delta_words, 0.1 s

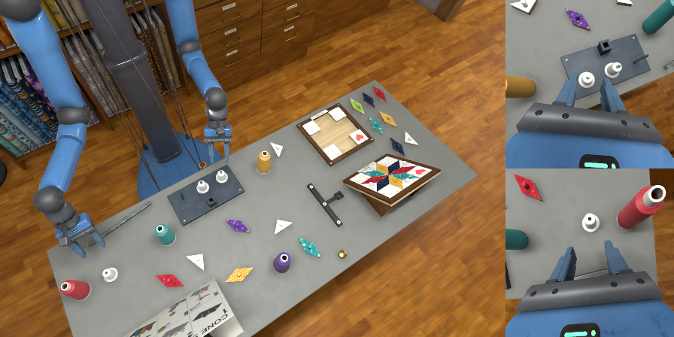R -510 1020 248, 25 89 -39, -83 -1 -56, 54. L -110 997 574, 2 79 -61, -100 0 -4, 44. Base. Camera 2005, 1 88 47, 100 -1 0

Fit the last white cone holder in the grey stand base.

R right 24 down 2 near 42 tipnear 4 cw 3 tipright 3 L right 0 B500500500
